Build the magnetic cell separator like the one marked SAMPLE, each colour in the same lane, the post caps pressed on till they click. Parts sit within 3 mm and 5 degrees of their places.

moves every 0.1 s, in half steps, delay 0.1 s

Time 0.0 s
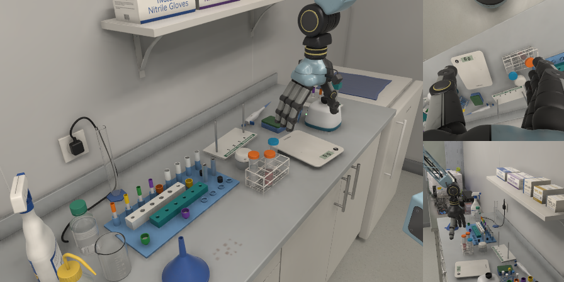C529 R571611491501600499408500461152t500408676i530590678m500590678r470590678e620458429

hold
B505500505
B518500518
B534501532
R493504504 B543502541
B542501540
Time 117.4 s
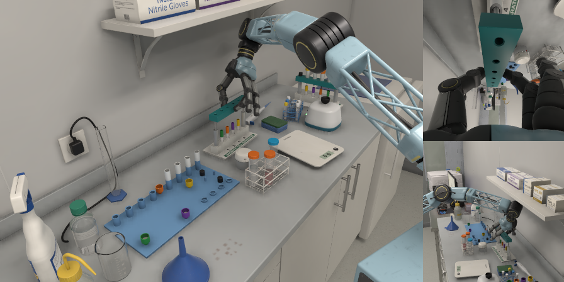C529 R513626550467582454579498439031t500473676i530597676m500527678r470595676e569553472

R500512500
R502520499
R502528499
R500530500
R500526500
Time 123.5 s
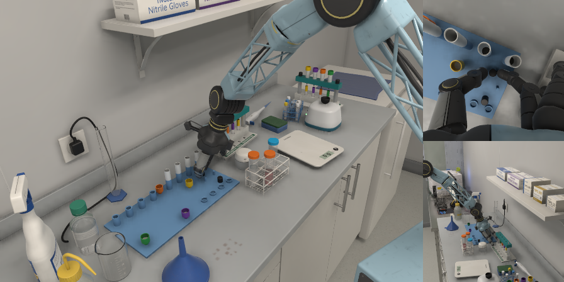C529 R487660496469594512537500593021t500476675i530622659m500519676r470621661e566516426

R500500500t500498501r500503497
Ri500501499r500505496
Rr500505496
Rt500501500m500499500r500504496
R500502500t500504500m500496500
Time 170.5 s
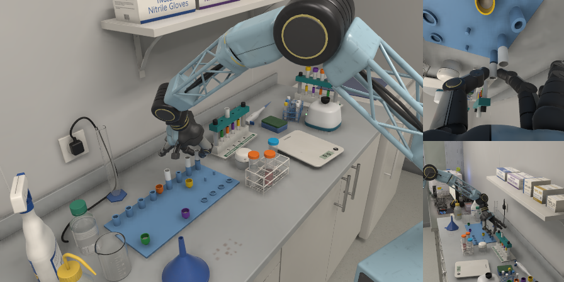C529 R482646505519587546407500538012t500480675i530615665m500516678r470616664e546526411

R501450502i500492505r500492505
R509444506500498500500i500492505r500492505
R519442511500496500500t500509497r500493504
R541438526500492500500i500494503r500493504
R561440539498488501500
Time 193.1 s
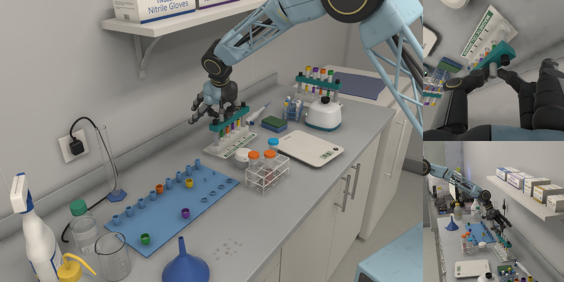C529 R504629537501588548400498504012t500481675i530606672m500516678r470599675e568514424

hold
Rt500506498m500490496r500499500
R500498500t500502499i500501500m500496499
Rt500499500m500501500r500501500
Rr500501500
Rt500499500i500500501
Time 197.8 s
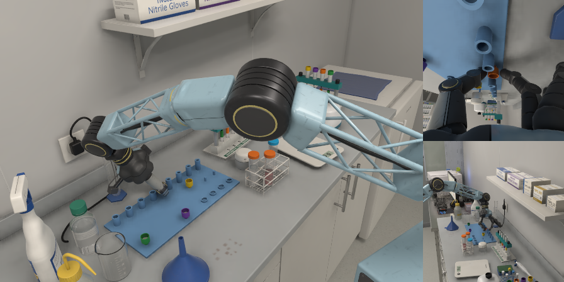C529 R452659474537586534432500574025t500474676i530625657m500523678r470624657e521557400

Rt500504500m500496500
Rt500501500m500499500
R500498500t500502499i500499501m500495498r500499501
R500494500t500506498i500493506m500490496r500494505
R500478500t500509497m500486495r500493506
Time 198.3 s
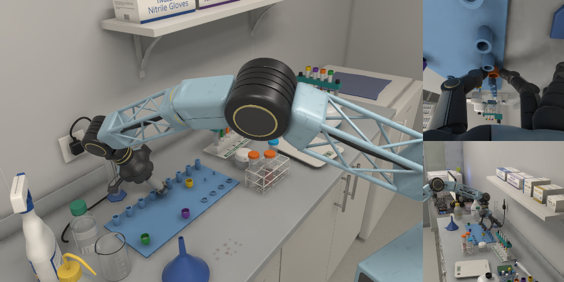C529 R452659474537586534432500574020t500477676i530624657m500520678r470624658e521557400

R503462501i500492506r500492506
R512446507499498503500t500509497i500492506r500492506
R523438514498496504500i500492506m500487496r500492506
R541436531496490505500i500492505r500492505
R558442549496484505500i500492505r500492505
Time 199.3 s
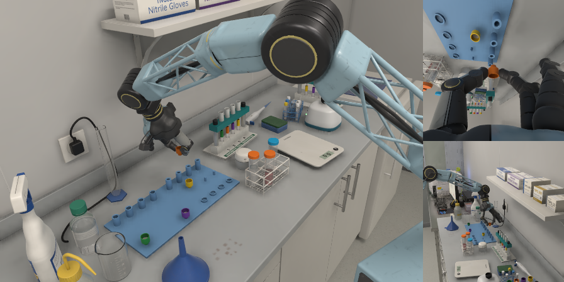C529 R473633497525588540416499554018t500478675i530599674m500519678r470599674e543528406

R577458586508468497500i500496502
R580458584508466497500
R583460580508466497500
R584460582506468498500
R578460583503470501500
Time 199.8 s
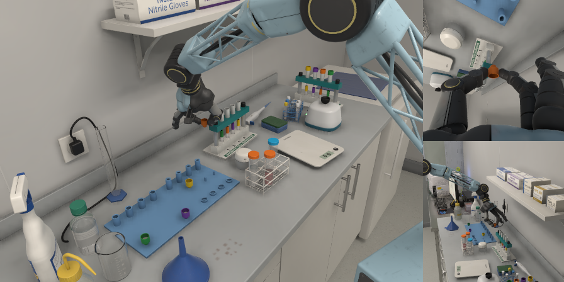C529 R494622520512585551403499525018t500478675i530595677m500519678r470594676e562513411

R566462584499476503500
R554468580497482502500
R539480568496486500500
R527496554496490500500
R514514533498494501500
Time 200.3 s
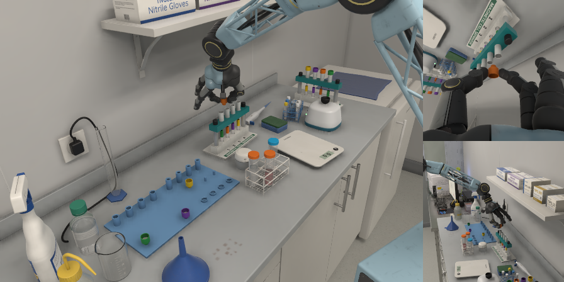C529 R509614541501586550400499505018t500478675i530595677m500519678r470594676e574510423

R505524516
R499518503
R500508500
hold
R500504500
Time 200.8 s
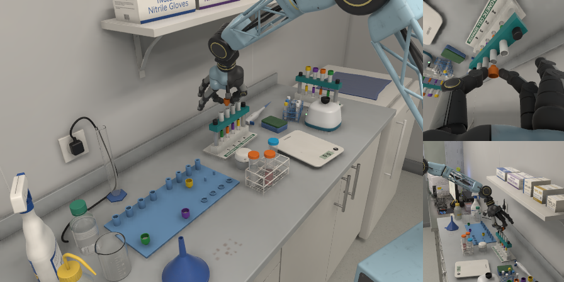C529 R510618544500587550400498504018t500478675i530595677m500519678r470594676e574511425

hold
hold
hold
R500506500498500501500
R500512500497500502500
R501514502
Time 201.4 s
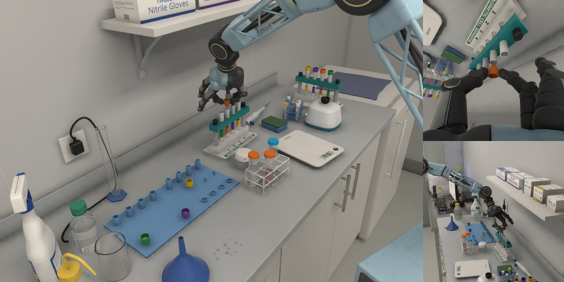C529 R510620544500587549400498504018t500478675i530595677m500519678r470594676e574511426

R503512501
R502514499
R500514500
R501512502
R500506500
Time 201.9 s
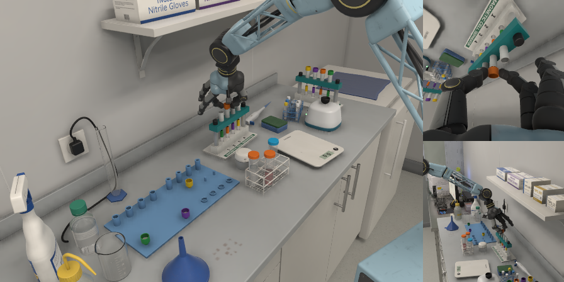C529 R510623544499587549400497504018t500478675i530595677m500519678r470594676e573512427

hold
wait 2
Rt500504499m500493498
R501498502t500499500m500499500
Rm500501500
Rt500499500
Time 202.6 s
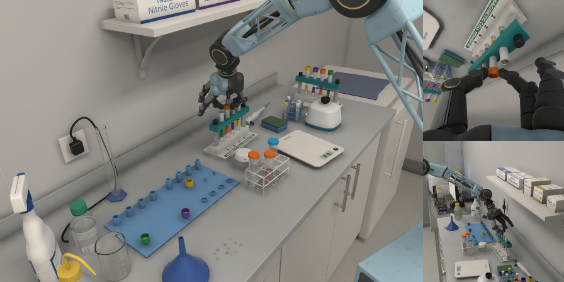C529 R510624544499587549400497504020t500477676i530595677m500520678r470594676e573512427

Rm500501500
R502498499t500499500i500502499m500501500r500502499
R502484499t500495500i500505497m500505500r500506498
R500470496t500494500i500517491m500506500r500517491
R495474474i500519489r500520489
R490490452i500518488m500502500r500519488
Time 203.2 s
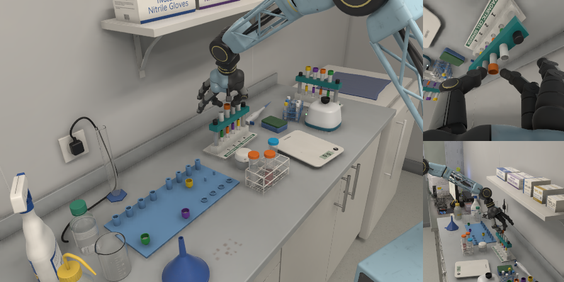C529 R510620543499587549400497504031t500472676i530606671m500526678r470606671e574510425

R482502428502502499500i500513490r500513490
R477512410501504497500i500510492r500508493
R469522394499504498500
R466526384i500503497r500503497e484490434
R460530383499504498500i500502498r500503497e478496436
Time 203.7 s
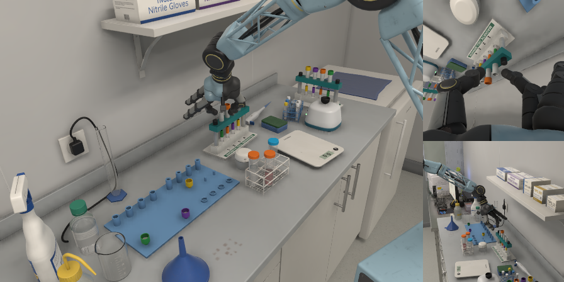C529 R504622520501587549400498506034t500470676i530623658m500527678r470620661e572506410

R456534383
R455536386501504497500r500503497
R457536385r500506494
R454536384499502498500
R457538385499504498500
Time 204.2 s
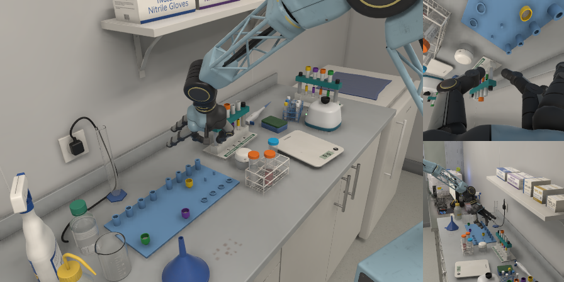C529 R492632488503587550400499509034t500470676i530625657m500527678r470618663e566507394

R457536385
R458534384500502500500
R459534388499502498500
R459536393499504498500
R465536408
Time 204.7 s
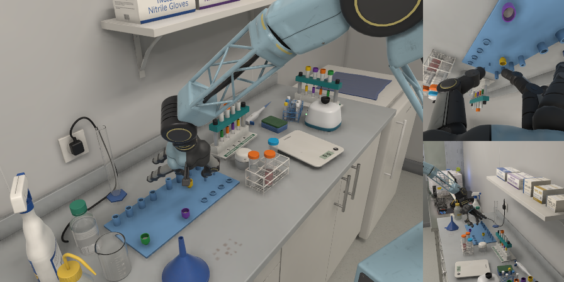C529 R481641457506586550401500512034t500470676i530625657m500527678r470619662e558512381

R472536427
R485534458
R493532481
R498520494
R499508498
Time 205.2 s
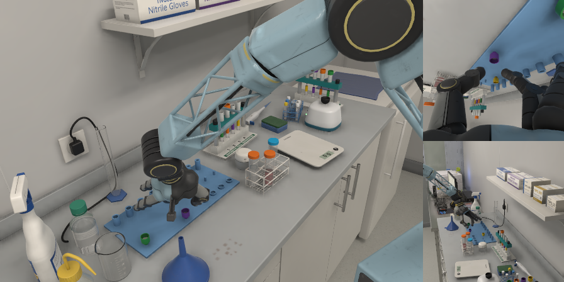C529 R475650443506586550401500513034t500470676i530625657m500527678r470619662e553516376

R500502500
hold
hold
hold
R501508502
R500518504499500498500
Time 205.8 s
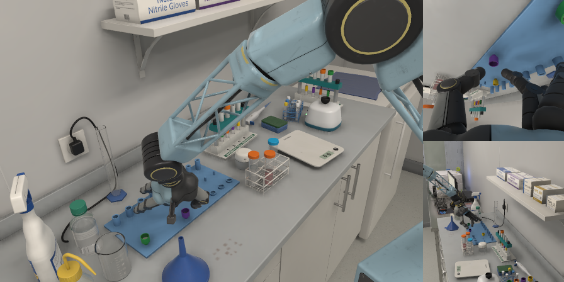C529 R475651443506586550401500512034t500470676i530625657m500527678r470619662e552516376

R499526503
R498528501
R500524500
R503520501
R503512501
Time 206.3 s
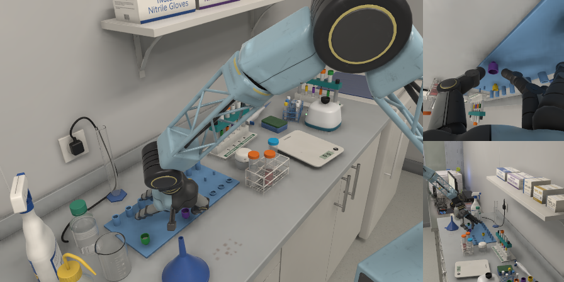C529 R475658444507587550401501513034t500470676i530625657m500527678r470619662e549520376

R500504500
hold
R500500500
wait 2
R500500500t500503500m500496500
R500502500t500504500m500494500
Rt500504500
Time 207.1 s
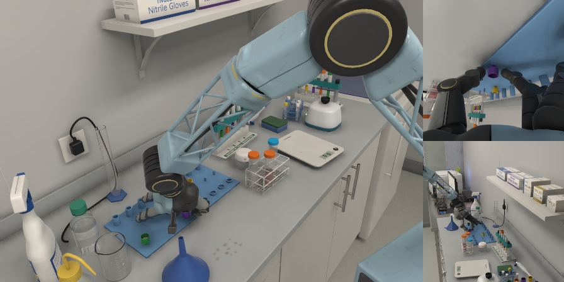C529 R475659444507587549401501512029t500472676i530625657m500524678r470619662e548520376

Rt500504500m500494500
Rt500504500m500494500
Rt500504500m500494500
Rt500501500m500497499
Rt500504498i500496503m500492496r500504497
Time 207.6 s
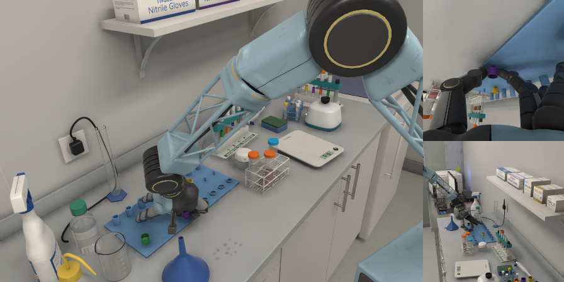C529 R475659443507587549401501512021t500475676i530625657m500519679r470619662e548520376

R500498500t500508497i500493506m500486494r500499500
R501492502t500509496i500492506m500486494r500495504
R502478503t500510497i500492506m500486495r500492506
R505466508i500492506r500492506
R513458527501500502500i500492505r500492505
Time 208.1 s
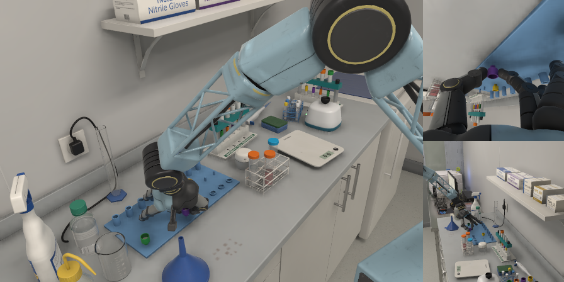C529 R475655444507587549401501512018t500476675i530614665m500518678r470613667e550518377

R524456551i500492505r500492505
R536454574502498499500i500492505r500492505
R544454591502496499500i500492505r500492505e533474533
R545456599i500492504e536474537
R546454604501498502500i500492504e535476544
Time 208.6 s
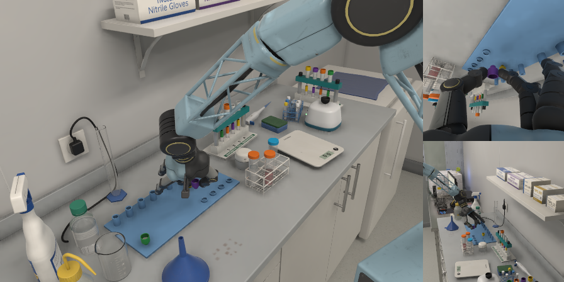C529 R485643465505586550401500510018t500477675i530602673m500518678r470601674e559511385

R548454607501496502500i500493504e536478545
R548454607503496501500
R548454604502496499500
R547452603502496499500
R552450602503496501500
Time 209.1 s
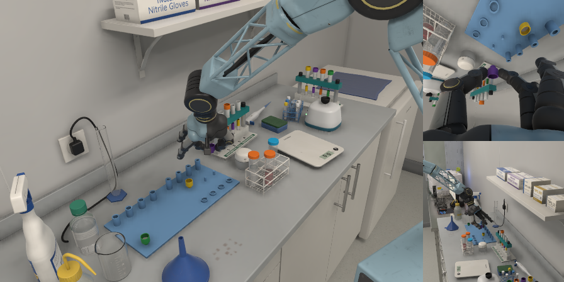C529 R498630494504586551400500507018t500477675i530595677m500518678r470600675e569506397

R553450601503496501500
R555452600503496501500
R553452601501496502500
R548454604501496502500
R542462609
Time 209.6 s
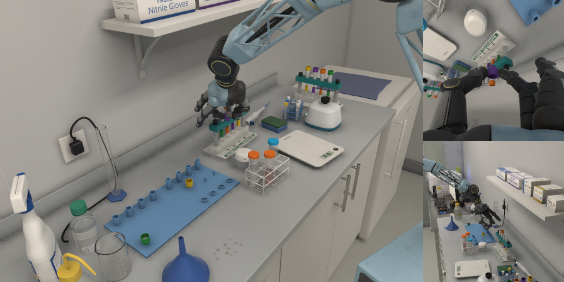C529 R512617521501585552400499503018t500477675i530595677m500518678r470600675e579503409

R529474612
R517486608498500501500
R508498593
R500508574498502501500
R496518545
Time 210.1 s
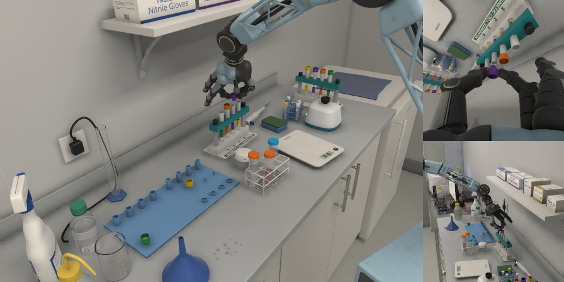C529 R516615548501587550400499503018t500477675i530595677m500518678r470600675e577509426

R496524524
R498516508501500502500
R500506500
R502504499
R500504500500500500500
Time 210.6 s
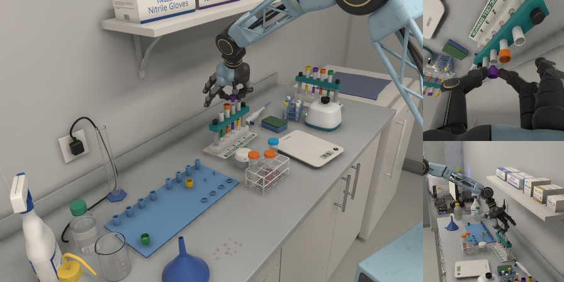C529 R516618551500586550400498503018t500477675i530595677m500518678r470600675e575512429

hold
hold
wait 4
R499500498
hold
hold
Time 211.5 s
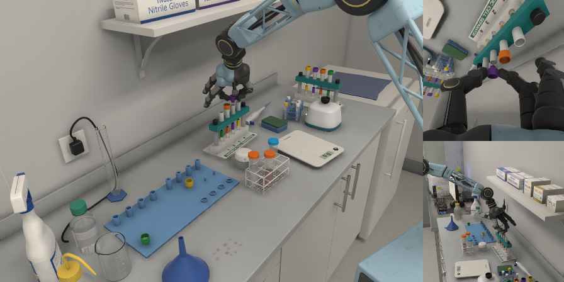C529 R515619551500587550400498503018t500477675i530595677m500518678r470600675e575512429

hold
R500506500498500501500
R497514499497500502500
R497516499
R500514500
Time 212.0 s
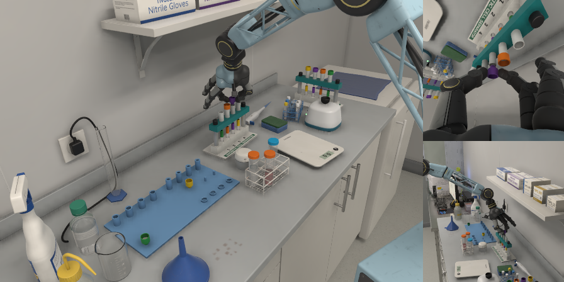C529 R515621551500587549400497504018t500477675i530595677m500518678r470600675e575513430

R502512499
R502514499
R500512500
R498506501
hold
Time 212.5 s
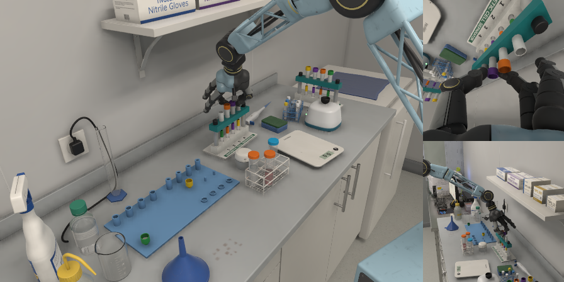C529 R515624551500587549400498504018t500477675i530595677m500518678r470600675e574513431

hold
hold
R502500499t500507498m500488496
R502498499t500503499m500495498
Rt500499500m500501500
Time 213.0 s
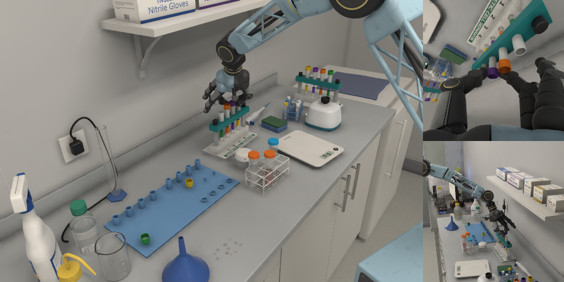C529 R515624551500587549400498503019t500476675i530595677m500518678r470600675e574513431

hold
R501500502t500499500
R503496501t500499500m500500499
R503482501t500498500m500502500
R499468498t500494500i500507497m500507500r500506497
